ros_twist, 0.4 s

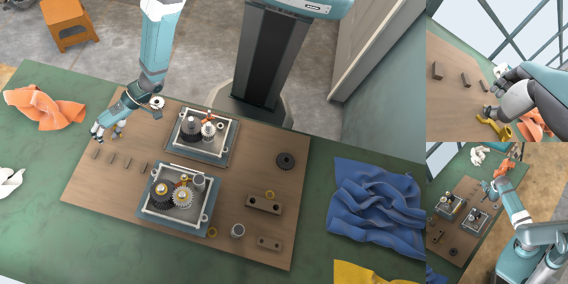R 638 -352 42, 40 -25 -88, 74 -48 47, 28, tips 16 25 124, 24 68 125, 6 68 125. Base. Camera 864 81 858, -38 -13 -92, -38 93 3

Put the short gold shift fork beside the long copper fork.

twist: {linear: {x: 0.009, y: -0.065, z: 0.001}, angular: {x: 0.01, y: 0.00, z: -0.06}}
gripper: {position: 0.029}
thumb: {thumb_x: 0.000, thumb_y: 0.000, thumb_z: 0.000}
index: {index_x: 0.000, index_y: 0.000, index_z: 0.000}
middle: {middle_x: 0.000, middle_y: 0.000, middle_z: 0.000}
cmd_vel: {linear: {x: 0.000, y: 0.000}, angular: {z: 0.000}}
